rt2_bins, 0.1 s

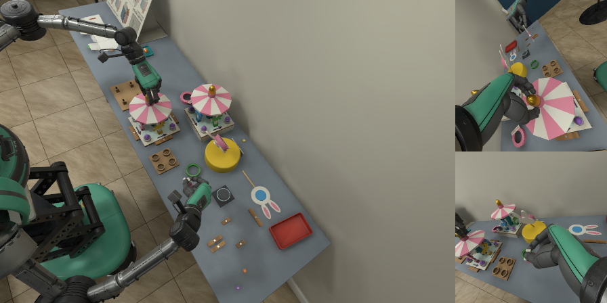R 519 -284 188, -2 80 -60, 100 2 -1, 0, tips 15 39 124, 16 55 125, 6 45 62, -10 42 56, -22 42 51. L 547 101 187, 0 2 -100, -18 98 2, 31, tips 15 -24 124, 24 -70 125, 6 -70 125, -10 -42 60, -22 -40 54. Base. Camera 374 -568 950, 36 36 -86, 84 -53 13

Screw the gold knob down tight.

0 128 128 128 128 128 128 255 128 128 128 128 128 128 128 128 128 128 128 128 128 128 128 128 128 128 128 128 163 167 128 128 128 128 128 128 128 128 128 128 129 130 129 129 130 128 128 128
